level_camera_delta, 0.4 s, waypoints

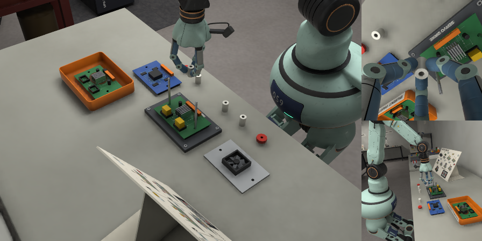R 24 608 811, -1 100 0, -56 0 -83, 13, tips 0 -15 146, 12 7 146, -12 7 146. Base. Camera 732, 0 70 71, 100 0 0

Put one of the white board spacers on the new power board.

R445470472500500500487t500507497i490494495m510495495
